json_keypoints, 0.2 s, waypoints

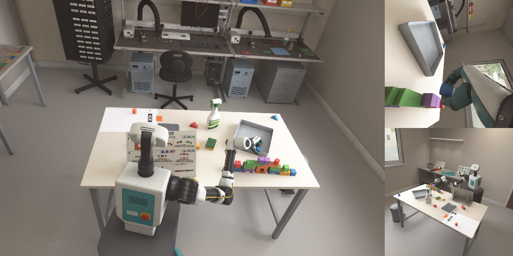R 589 -557 175, 9 -67 -74, 98 -9 20, 28, tips 15 23 124, 24 68 126, 7 66 125, -10 42 57, -22 41 52. Base. Camera -631 -246 1256, 77 8 -63, 18 -98 10
{"arm": {"points": [579.0, -476.4, 263.4, 565.7, -554.7, 170.1, 613.1, -559.0, 179.6], "thumb": [15.1, 23.2, 124.1], "index": [23.8, 67.8, 125.6], "middle": [6.6, 65.7, 125.4], "ring": [-10.4, 42.4, 56.7], "little": [-21.8, 41.5, 51.6]}, "base": [0.0, 0.0, 0.000]}

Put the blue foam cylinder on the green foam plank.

{"arm": {"points": [552.0, -471.0, 246.8, 550.6, -566.9, 172.7, 584.2, -562.7, 174.4], "thumb": [15.2, 30.8, 123.2], "index": [23.4, 65.0, 125.0], "middle": [6.6, 60.9, 123.9], "ring": [-10.6, 42.6, 56.4], "little": [-21.4, 41.5, 51.6]}, "base": [0.1, 0.7, 0.000]}
